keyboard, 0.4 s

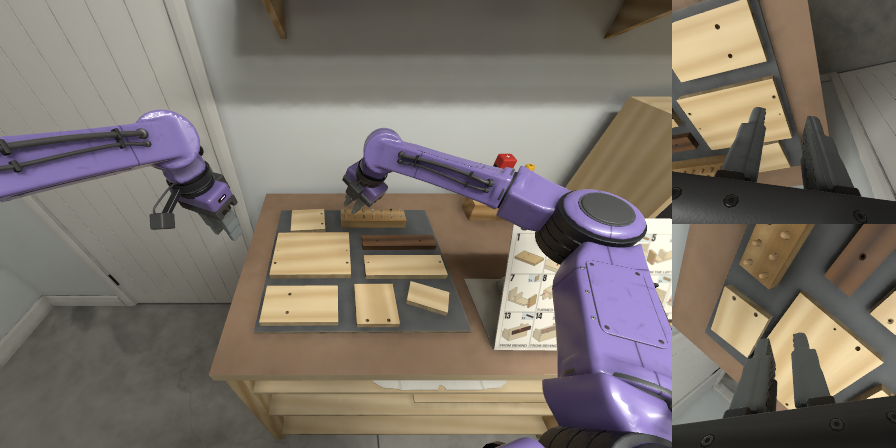R 45 447 554, -24 92 32, 66 39 -64, 19. L -225 383 395, 10 98 15, -90 3 43, 34. Base. Head -15 43. Camera 617, 0 68 73, 100 0 0

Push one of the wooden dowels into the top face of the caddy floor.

R> a7 f36 w67 i15 q30 l16 L> d16 f26 w6 i3 e10
